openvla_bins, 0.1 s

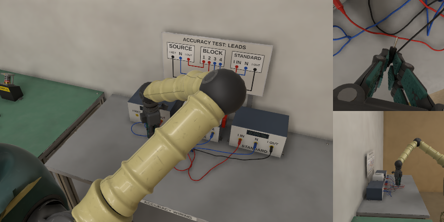R -59 109 1273, 4 80 60, 37 55 -75, 11. Base. Camera 975, -4 -79 -61

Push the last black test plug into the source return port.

111 121 139 128 111 115 0 128 128 128
